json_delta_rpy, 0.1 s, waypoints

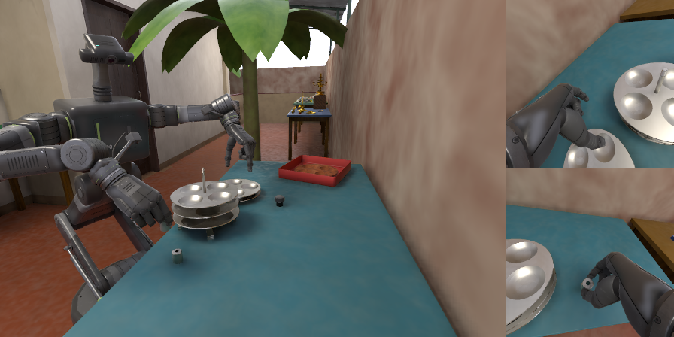R 633 -177 106, 0 42 -91, 100 0 0, 7, tips 15 31 124, 15 63 125, 7 44 65, -9 41 57, -21 40 52. L 591 154 151, 0 -21 -98, -100 0 0, 56, tips 15 2 124, 15 -96 125, 6 -44 74, -10 -40 66, -22 -39 59. Base. Camera 1155 -503 407, -58 76 -30, 80 60 -3

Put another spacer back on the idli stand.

{"right": {"position": {"x": -3.3, "y": 25.1, "z": 16.2}, "rotation": {"roll": -0.2, "pitch": -0.3, "yaw": -0.6}, "grip": 0.00, "thumb": {"thumb_x": 1.4, "thumb_y": 15.0, "thumb_z": -4.7}, "index": {"index_x": 2.2, "index_y": -15.6, "index_z": -5.3}, "middle": {"middle_x": 0.0, "middle_y": 0.0, "middle_z": -1.3}, "ring": {"ring_x": -0.1, "ring_y": 0.2, "ring_z": -0.3}, "little": {"little_x": 0.1, "little_y": 0.5, "little_z": -0.9}}, "left": {"position": {"x": 0.2, "y": 0.1, "z": 0.0}, "rotation": {"roll": 0.0, "pitch": 0.0, "yaw": -0.9}, "grip": 0.58, "thumb": {"thumb_x": 0.1, "thumb_y": 0.1, "thumb_z": 0.0}, "index": {"index_x": -0.1, "index_y": 0.1, "index_z": 0.0}, "middle": {"middle_x": 0.0, "middle_y": 0.0, "middle_z": 0.1}, "ring": {"ring_x": 0.0, "ring_y": -0.1, "ring_z": 0.2}, "little": {"little_x": 0.6, "little_y": 0.0, "little_z": -0.6}}, "base": {"forward": 0.3, "left": -0.3, "turn_left": 0.0}}
